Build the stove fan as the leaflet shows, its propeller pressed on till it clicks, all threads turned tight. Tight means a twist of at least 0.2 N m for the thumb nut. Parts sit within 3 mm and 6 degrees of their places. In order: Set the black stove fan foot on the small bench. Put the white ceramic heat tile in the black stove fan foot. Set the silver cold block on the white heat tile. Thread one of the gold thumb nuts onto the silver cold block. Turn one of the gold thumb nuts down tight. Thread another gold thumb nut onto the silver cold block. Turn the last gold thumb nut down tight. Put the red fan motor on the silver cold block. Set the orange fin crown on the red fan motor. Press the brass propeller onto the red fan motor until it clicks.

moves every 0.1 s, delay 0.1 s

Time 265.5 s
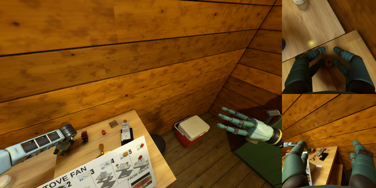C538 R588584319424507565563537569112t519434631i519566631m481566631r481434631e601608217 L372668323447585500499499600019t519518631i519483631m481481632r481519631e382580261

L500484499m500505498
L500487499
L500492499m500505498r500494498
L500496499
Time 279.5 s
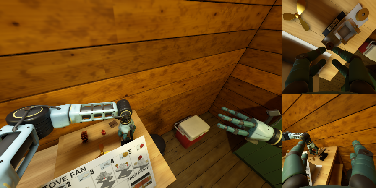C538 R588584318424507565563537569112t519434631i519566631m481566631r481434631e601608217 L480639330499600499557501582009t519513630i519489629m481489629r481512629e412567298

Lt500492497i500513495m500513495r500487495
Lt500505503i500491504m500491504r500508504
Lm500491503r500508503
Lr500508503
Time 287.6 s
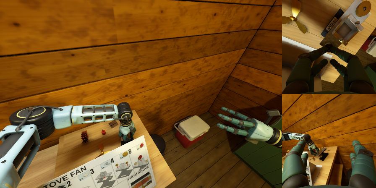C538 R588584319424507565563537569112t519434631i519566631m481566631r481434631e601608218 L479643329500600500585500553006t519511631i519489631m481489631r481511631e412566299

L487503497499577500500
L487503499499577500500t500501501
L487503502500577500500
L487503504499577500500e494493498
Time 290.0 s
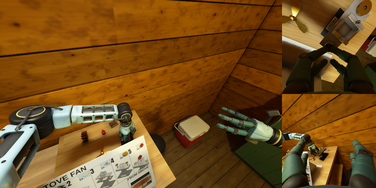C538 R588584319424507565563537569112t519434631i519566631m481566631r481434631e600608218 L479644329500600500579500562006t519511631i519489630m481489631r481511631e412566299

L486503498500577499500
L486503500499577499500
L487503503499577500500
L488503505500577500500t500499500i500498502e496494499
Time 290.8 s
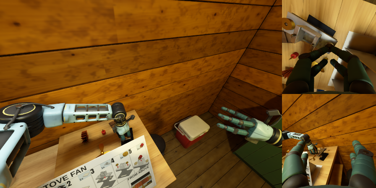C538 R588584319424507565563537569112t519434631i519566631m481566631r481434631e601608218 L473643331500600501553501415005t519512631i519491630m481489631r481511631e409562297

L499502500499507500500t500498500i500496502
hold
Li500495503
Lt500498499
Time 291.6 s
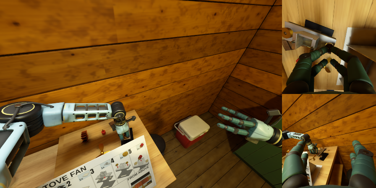C538 R588584319424507565563537569112t519434631i519566631m481566631r481434631e601608217 L473642330500600500563500422007t519510631i519487632m481489631r481511631e409562297

L509496492500427500500t500501500i500500499
L510498493500425500500i500503499
L511499496500424500500
L511500500500424500500i500502499e509503504
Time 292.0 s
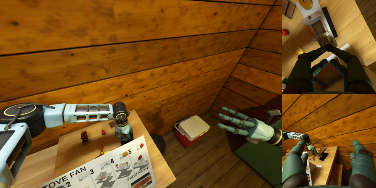C538 R588584318424507565563537569112t519434631i519566631m481566631r481434631e601608217 L476642328500600500600500495007t519511631i519488632m481489631r481511631e410564297

L510500503500424500500
L509499505500424500500
L508500507500424500500
L506504508500425500500
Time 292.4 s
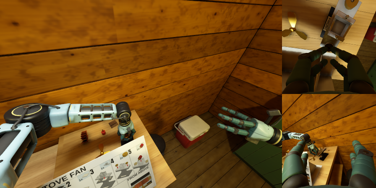C538 R588584318424507565563537569112t519434631i519566631m481566631r481434631e601608217 L480642330500600500567500574007t519511631i519489631m481489631r481511631e413565298

L504508508500433500500
L501508503500473500500
L498505496501519500500
L495504491501556499500
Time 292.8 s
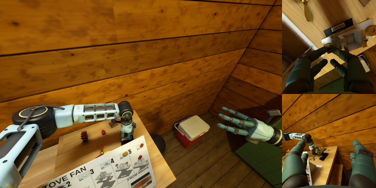C538 R588584318424507565563537569112t519434631i519566631m481566631r481434631e601608217 L481643331500600500530500595006t519511631i519489630m481489631r481511631e415567299

L492503490500571499500
L490503492500576499500e492492498
L489503493500577500500i500499502
L488503496500577500500
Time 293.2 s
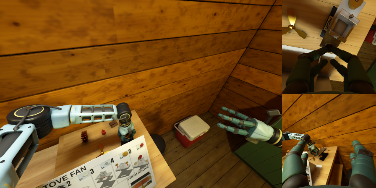C538 R588584319424507565563537569112t519434631i519566631m481566631r481434631e601608218 L478643329500600500590500543006t519511631i519489630m481489631r481511631e412565299

L487503498500577500500
L487503501499577499500
L487503503499578499500
L489503506499578500500i500498502
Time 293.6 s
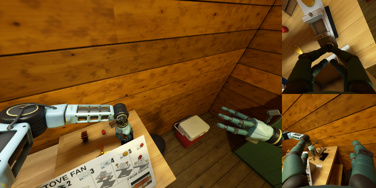C538 R588584319424507565563537569112t519434631i519566631m481566631r481434631e601608218 L474643329500600500586500449006t519512631i519490631m481489631r481511631e410563298

L491502507499570500500
L496498502499529500500t500499500i500497502e499495500
L501495497499482500500e499495500
L506494493500445500500
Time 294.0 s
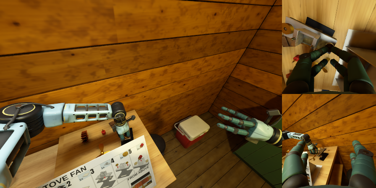C538 R588584319424507565563537569112t519434631i519566631m481566631r481434631e601608217 L473643330500600500571500429007t519511631i519488632m481489631r481511631e409562297

L509495493500430500500i500499500
L510498494500425500500
L511499496500425500500i500501499
L511500499500424500500
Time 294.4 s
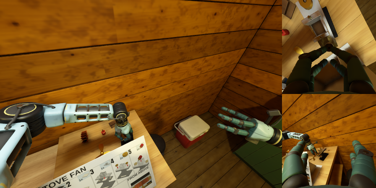C538 R588584318424507565563537569112t519434631i519566631m481566631r481434631e601608217 L476642328500600500600500496007t519511631i519488632m481489631r481511631e410563298

L511500502500424500500
L509500505500424500500e510504504
L508500507500424500500
L506504508501425500500
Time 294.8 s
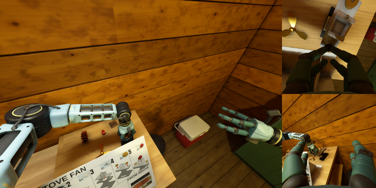C538 R588584318424507565563537569112t519434631i519566631m481566631r481434631e601608217 L480642330500600499559500581006t519511631i519489631m481489631r481511631e413565299

L504508508501433500500
L501508503500473500500
L498505496500519500500
L495504491500556500500
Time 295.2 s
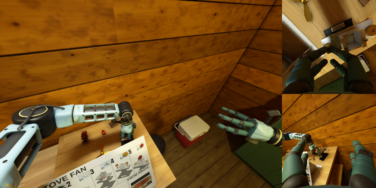C538 R588584318424507565563537569112t519434631i519566631m481566631r481434631e601608217 L481644332500600500530500595006t519512631i519490630m481489631r481511631e415567299

L492504490500571499500
L490503491500576499500
L488503493500577499500e490492497
L487503496500577500500
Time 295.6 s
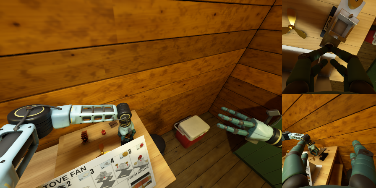C538 R588584319424507565563537569112t519434631i519566631m481566631r481434631e601608218 L478644329500600500594500533006t519512631i519490630m481489631r481511631e412565299

L487503498499577500500i500498502
L487503501499577500500
L487503504499577500500t500499499
L488503506499578500500
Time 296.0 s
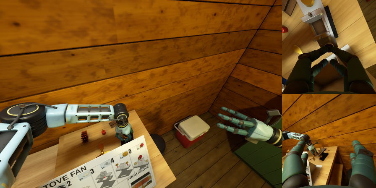C538 R588584319424507565563537569112t519434631i519566631m481566631r481434631e601608218 L475643329500600500591500459006t519512631i519490630m481489631r481511631e410563298

L490503507499573500500i500497502
L493502506499553500500t500498499
hold
L498502500500512500500i500495503
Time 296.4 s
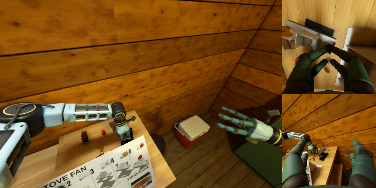C538 R588584319424507565563537569112t519434631i519566631m481566631r481434631e601608218 L472643331500600500547500412006t519513631i519491630m481489631r481511631e409562297

Lt500497499
Lt500496499
Li500494503
L500501498499487500500e501497501
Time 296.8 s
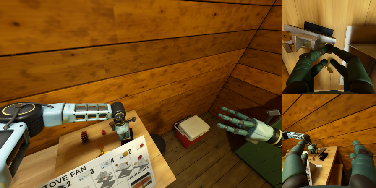C538 R588584319424507565563537569112t519434631i519566631m481566631r481434631e601608218 L472643331500600501544501410004t519510631i519490631m481489631r481511631e409562297

L502496495499464500500t500500501i500494502
L505494492499442500500t500502501
L507495492500430500500
L509497493500426500500i500501499
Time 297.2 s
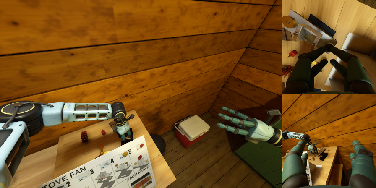C538 R588584318424507565563537569112t519434631i519566631m481566631r481434631e601608217 L474642329500600500589500454010t519511631i519485633m481489631r481511631e409561297

L511499495500425500500i500503498
L511499498500424500500
L511499501500424500500e510504504
L510500503500424500500i500501500e510504504
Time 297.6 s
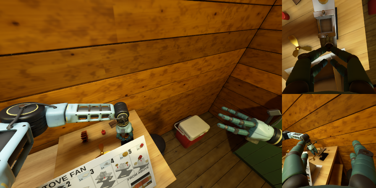C538 R588584318424507565563537569112t519434631i519566631m481566631r481434631e601608217 L478642328500600500592500538007t519511631i519488631m481489631r481511631e411564298

L509500505500424500500i500501500e510504504
L507502507500425500500
L505506509501425500500
L502508506
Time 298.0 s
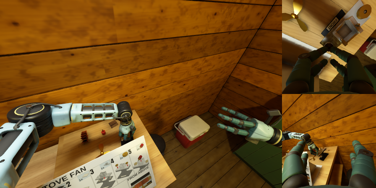C538 R588584318424507565563537569112t519434631i519566631m481566631r481434631e601608217 L481642331500600500541500591006t519511631i519489631m481489631r481511631e414565299

L500507500500496500500
L497504493500540500500
L494504490500566499500
L491504490500575499500
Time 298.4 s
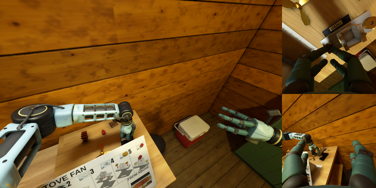C538 R588584319424507565563537569112t519434631i519566631m481566631r481434631e601608217 L480643331500600500555500583006t519511631i519489631m481489631r481511631e414566299

L489504492499577499500e491493497
L487504494499577500500
L487504496499577500500
L486504499500577500500t500501501
